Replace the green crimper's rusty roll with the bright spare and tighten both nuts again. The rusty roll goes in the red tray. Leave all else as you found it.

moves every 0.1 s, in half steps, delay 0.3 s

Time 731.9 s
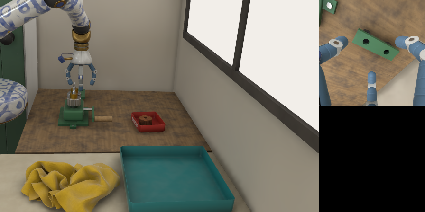C521 R425627635500600500482500598086t500449647i544525647m456526647e418529562

R500548500500498500500t500502500i499499500m502499500e517528510
R500528500
hold
hold
Rt500503500i497499500m502499500
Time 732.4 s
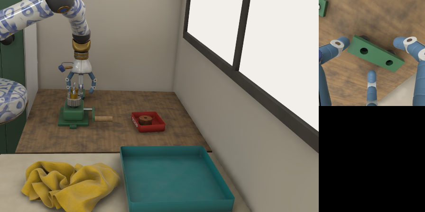C521 R425638635500600500481500598080t500451647i541524647m459524647e421534565

Rt500505500i496498500m504498500
Rt500505500i496498500
Rt500499500i496497500m504497500
Rt500498500i496497500m504497500
Ri495497500m505497500
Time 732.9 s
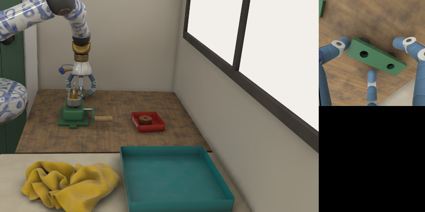C521 R425639635500600500481500598078t500453647i540523647m460523647e422535565

Ri495498500m505497500
Ri495497500m505497500
Ri495497500m505497500
Ri495497500m505497500
Ri495497500m505497500
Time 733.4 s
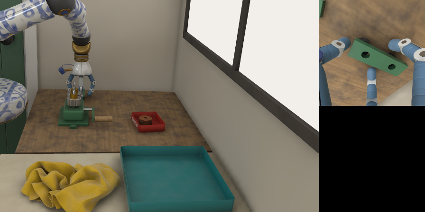C521 R425639635500600500481500598067t500453647i533519647m467519647e422535565

Ri495497500m505497500
Ri495497500m505497500
Ri495497500m505497500
Ri495497500m505497500
Ri495497500m505497500
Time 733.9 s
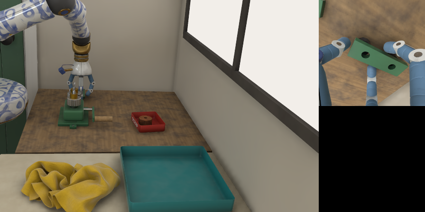C521 R425639635500600500481500598056t500453647i526515647m474515647e422535565

Rt500502500i497499499m503499499
Rt500506500i493496497m507497497
Rt500510498i488493494m512494494
Rt500511498i485492493m515492493
hold
hold
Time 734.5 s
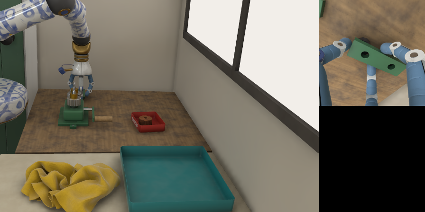C521 R425639635500600500481500598047t500456647i522512647m479511647e422535565

hold
Ri485494494m514494494
hold
R500498500
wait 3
R500482500
R500462498
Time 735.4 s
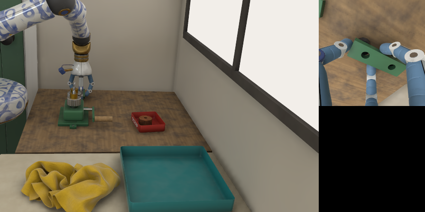C521 R425639635500600500481500598045t500457646i522511646m479511646e422535565

R499436494
R500416484e474458465
R502404464e466452446
R505402442i485495493m515495493e458450429
R505414422e451454418
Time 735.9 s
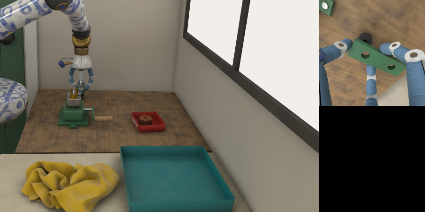C521 R425630634500600500481500598045t500457646i522511647m479511646e419531563

R507430406e448462409
R508448394e445470405
R509460388e443480405
R509474384e442492407
R512486383
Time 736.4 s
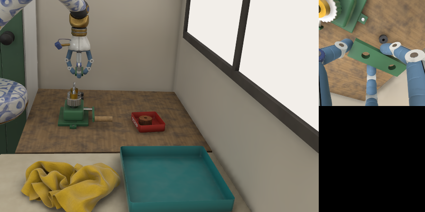C521 R426608616501600500481500598045t500457646i522512646m479511646e408518544

R510500396
R506510412
R505518438
R504518462
R502512484
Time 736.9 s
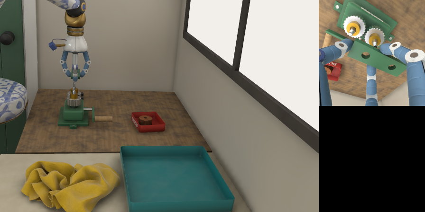C521 R429604588500600501481500598045t500457646i522512646m479511646e393516521

R501504494
hold
hold
R500502502
R500508502m516495494
R500516500e510510497
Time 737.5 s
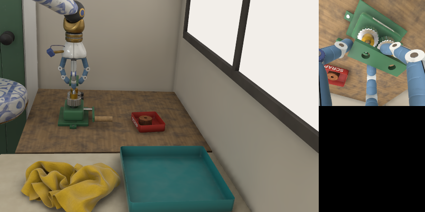C521 R429608581500600500481500598045t500457646i522512646m479511646e389518515

R500520500
R500524500i484495494
R498526502
R500526500
R500522500
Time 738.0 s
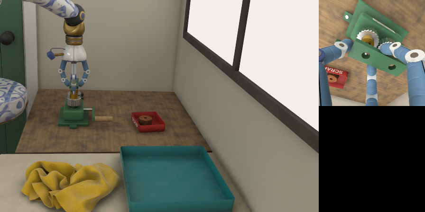C521 R429611581500600500481500598045t500458646i522512646m479512647e391519515

R500512500
hold
hold
R500502500t500504499i492497497m509497497
Rt500499500i499500500m501500500
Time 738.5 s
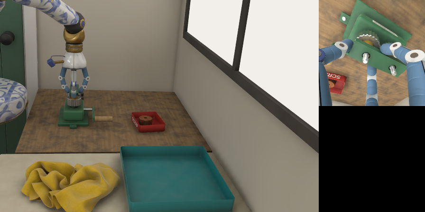C521 R429617581500600500481500598045t500458646i522513647m479512647e394521516

Ri501500500m499500500
Rt500499500i501501500m499501500
Rt500498500i501501500m498501500
Rt500497500i502502500m498502500
Rt500492500i511507499m489507499
Rt500490501i517510500m483510500
Rt500493500i514508500
Rt500498500
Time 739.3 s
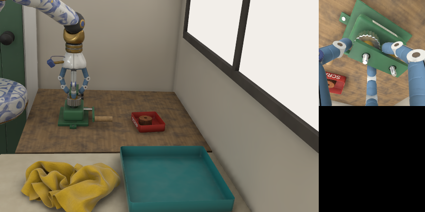C521 R429617581500600500481500598053t500454646i525514647m475514647e394521516

Rt500502500
Rt500504500
Rt500505500
Rt500505500
R500488500t500503500
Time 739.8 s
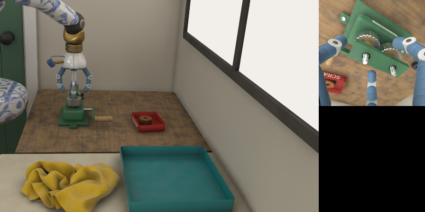C521 R429617581500600500481500598081t500448647i540523647m460523647e394521516

R500468500
R500452500
R500444500e479488493
R498446520t500506500i495497500m505497500
R496454554500504500500t500511500i490494500m510494500
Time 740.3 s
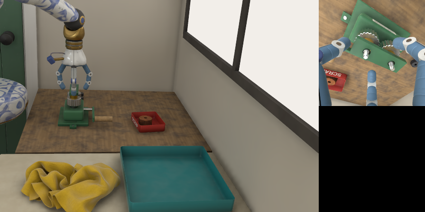C521 R429614581500600500481500598078t500453647i540523647m459523647e392520516

R494472590500508500500t500512500i490494500m511494500
R491492612500508500500t500512500i489494500m511494500
R490512622500508500500t500502499i497498499m504498499e560498594
R490530624502508500500t500507498i491495497m509495497
R492548616502508500500t500504500i496498500m504498500
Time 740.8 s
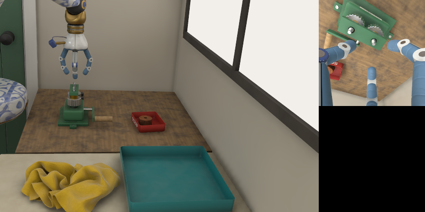C521 R429602591501600500484500599060t500463647i533519647m467519647e393515522

R492566604502508500500t500503500i496498499m504497499
R492580584502508500500t500507498i491494497m510494497e555540583
R495588560502510498500t500499500i500500501m500500501e547546564
R498580534502510498500t500504499i496497499m505497499
R500562516502508498500t500498502i504503502m495503502
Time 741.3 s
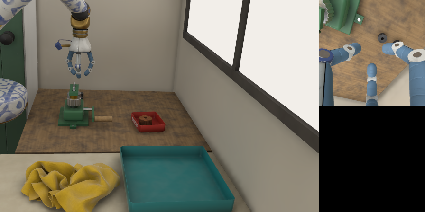C521 R426614623500600499492501600039t500471646i523514645m477513646e408517548

R500538504502506500500
R500518500
Ri502501501
hold
hold
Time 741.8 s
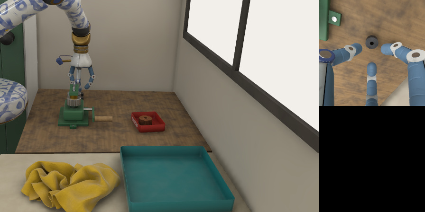C521 R425629630500600500499500600038t500473647i523514646m477513646e416526560

R498526500
R498552500t500503500i498498500m502499500
R498556500t500505500i496497500m504498500
R498544498500500498500t500505500i495497500
R498526500t500505500i495498500m504498500
R500510500t500505500i495497500m504498500
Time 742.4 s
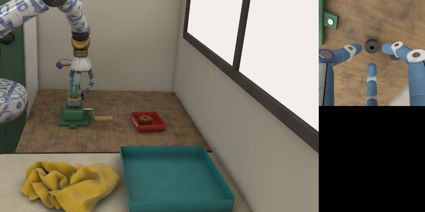C521 R425635630499600500499500600039t500473647i524514647m477513647e418529561

Rt500505500i495497500m504498500
Rt500501500i498499500m504497500
Rt500505498i493496497m506496497
Rt500510495i487492493m513493493
Rt500513494i484491491m515492492
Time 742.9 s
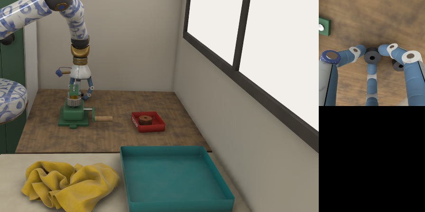C521 R425641630500600500499500600025t500480647i518510647m481511647e420531564

Rt500510495i487493493m511494494
R500496500
R500484500t500509496e499498492
R500468500500502500500i488492493m512494494
R501440494500510500500
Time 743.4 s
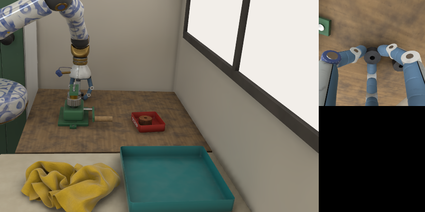C521 R425641630500600500499500600022t500481646i517510647m483510646e420531564

R499416488500520500500t500510496i487492493m513494494
R501400470500524500500t500511495i485491492m514493493e455442454
R504398452500524502500t500513494i483490490m516492491e449444440
R506406430500526502500i482489490m517491491e440444429
R508420416500526502500m516491491e432450426
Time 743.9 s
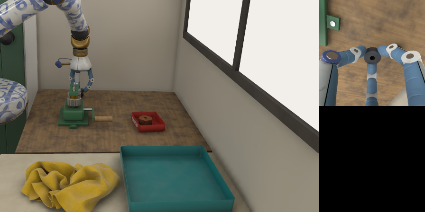C521 R425630629501600500506500600023t500482646i517510646m483510646e415525559

R510434400500526500500e429458421
R511448392500526500500
R509466384500526502500
R509480384498524502500
R511496392498524502500e446494443
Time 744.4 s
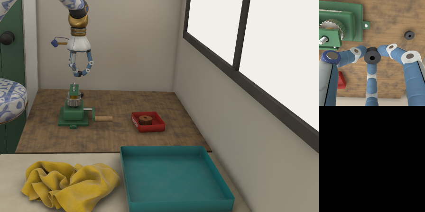C521 R426609613501600501526499597022t500482646i517510646m483509646e399511541

R508506410498526502500e461500455
R507516436500526502500
R505518460498524500500
R502514482498514500500
hold
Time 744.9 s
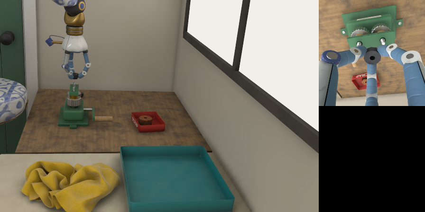C521 R429603583500600501549500587022t500482646i517510646m483509646e383507525

Rm516493492
hold
hold
R500506500
R502512500500492500500
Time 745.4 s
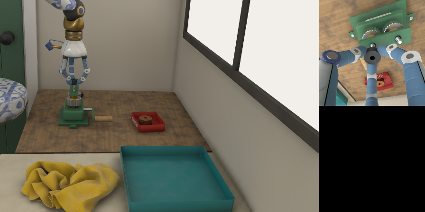C521 R430606578500600500558500581022t500482646i517510646m483510646e381507524

R502510502500452500500
R500506502500406500500
R500504500500382500500e530556447
R500504500500376500500
R500504500498376500500
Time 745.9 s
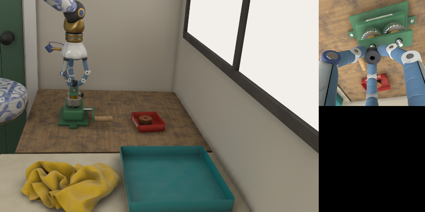C521 R430607578500600500554500584022t500482646i517510646m484510646e383508522

R500504500498376500500e531558461
R500504500500376500500
R500504500500378500500
R500504502500376500500e527556475
R500504502498384500500
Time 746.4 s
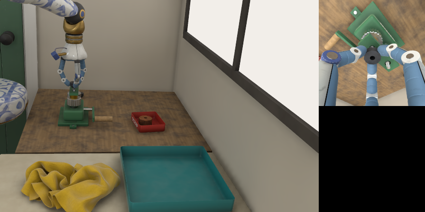C521 R430609578500600500442500582022t500482646i517509646m484510646e391523510

R500502500500426500500
R498500500500472500500
hold
hold
R500508500500500500500
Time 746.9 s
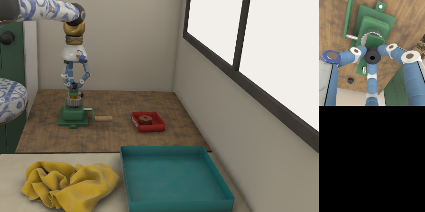C521 R430610578500600500400500497022t500482646i517509646m484510646e397536505

R500516500500508500500
R500512500500548500500e497490506
R498504500500592500500e488468513
R498504500500616500500
R498504500500624500500
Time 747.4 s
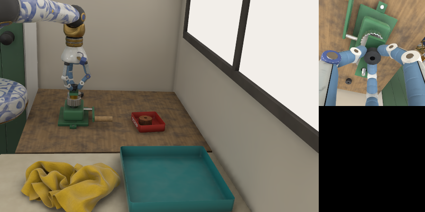C521 R430611578500600500400500501022t500482646i517509646m484510645e397536505

R498504500502624500500e479452528
R500504500502624500500
R500504500502622500500i481491490m514492493
R500504502500622500500e477448540
R500504502500624500500
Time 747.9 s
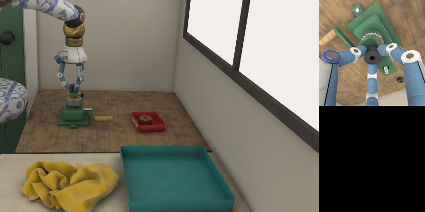C521 R430611578500600500450500586022t500482646i517509646m484510645e392525510

R500504502502622500500
R500504502502622498500e474454549
R500504500502624498500
R502504502502624500500
R502504502502622500500e481464558
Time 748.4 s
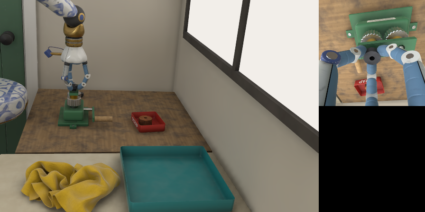C521 R430611578500600500553500585022t500481646i517509646m483509646e386511521

R502504500500622500500
R502504500500624500500
R502502502500622498500e484480550
R502502500502622498500
R502504500502622498500
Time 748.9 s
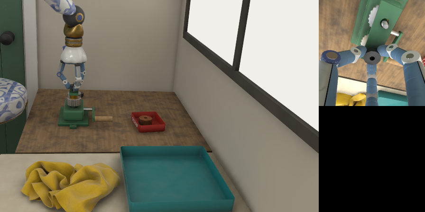C521 R430611578500600500600500502022t500481646i516509646m483509646e380501535

R502504500500622500500
R502502500500624500500i483490490m516493493e494492534
R502502500500624500500
R502504500502622498500
R502504500500622498500
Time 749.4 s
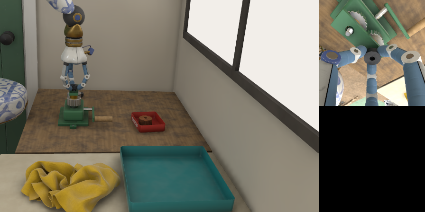C521 R430612578500600500539500408022t500482646i516510646m483509646e376496548

R500502498500624500500
R500502498500614500500e499498512
R500502500500574500500
R500504500500530500500
hold
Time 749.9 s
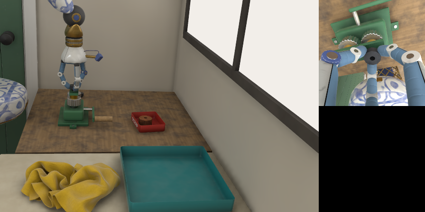C521 R430612578500600500436500423022t500482646i517510646m483510646e374495555

R500502498500502498500
hold
hold
R500496500t500510496i486492493m512494495
R500490500500492502500t500503499i495497498m504498499
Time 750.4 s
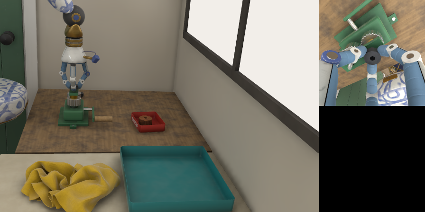C521 R430612578501600500420500439022t500482646i517510646m483510646e374494555

R500490500500450500500t500499500i501500500m499500500
R500490500500404500500i501500499m499501499
R500490498498382500500t500498499i501500499m500501499
R500494498498376500500t500498499i501500499m499502499e502504480
R500498500500376500500t500496500i503501500m497502500
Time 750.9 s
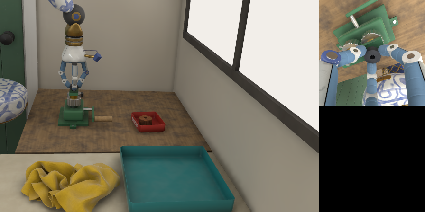C521 R430611578500600500430500429025t500481647i518511647m482510647e373494555

R500500500500376500500
R500500500500376500500i502501500e509508471
R500500500498376500500t500498500i501501500
R500500498498376500500i501501500m499500500e513512461
R500500500498376502500
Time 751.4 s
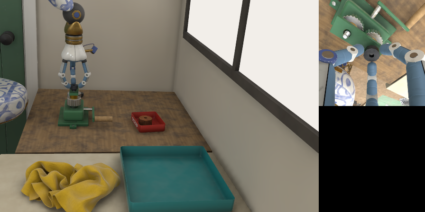C521 R430609578500600500531500405032t500476646i521512646m479512646e373495551

R500500500500376502500e518520450
R500500500500378500500
R500500500500378500500e521528440
R500500500498378500500
R500502500498376500500e530542435
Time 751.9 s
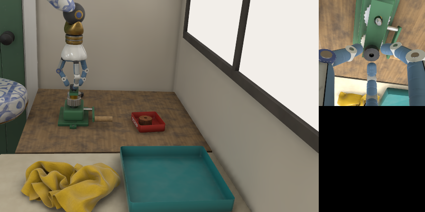C521 R430609578500600500600500499035t500474646i522513646m478513646e376498540

R500502500500376502500
R500500500500376502500
R500500500498378500500
R498500502498378500500e530552451
R500502500498376500500
